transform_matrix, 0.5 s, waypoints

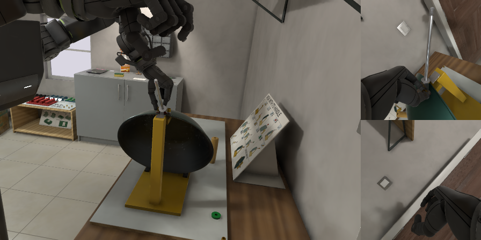R 602 -280 509, 64 0 -77, 77 0 64, 11, tips 14 23 91, 14 56 92, 5 36 62, -8 34 55, -17 33 50. L 506 100 312, 1 0 -100, -99 17 -1, 0, tips 16 -31 104, 14 -47 105, 6 -38 52, -9 -35 47, -18 -35 43. Base. Camera 661 -631 538, -12 94 -33, 99 15 8
right matrix: 0.002 0.769 0.639 0.602 1.000 0.000 -0.004 -0.280 -0.003 0.639 -0.769 0.509; gripper: 0.011; thumb: 0.014 0.023 0.091; index: 0.014 0.056 0.092; middle: 0.005 0.036 0.062; ring: -0.008 0.034 0.055; little: -0.017 0.033 0.050
left matrix: -0.171 -0.985 0.007 0.506 -0.985 0.171 -0.001 0.100 -0.001 -0.007 -1.000 0.312; gripper: 0.000; thumb: 0.016 -0.031 0.104; index: 0.014 -0.047 0.105; middle: 0.006 -0.038 0.052; ring: -0.009 -0.035 0.047; little: -0.018 -0.035 0.043
base: 0.000 0.000 0.000

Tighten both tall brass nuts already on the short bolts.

right index: 0.015 0.055 0.092; little: -0.018 0.033 0.050
left matrix: -0.127 -0.992 0.006 0.506 -0.992 0.127 0.000 0.099 0.000 -0.006 -1.000 0.314; gripper: 0.001; thumb: 0.016 -0.029 0.104; index: 0.013 -0.048 0.105; middle: 0.006 -0.037 0.052
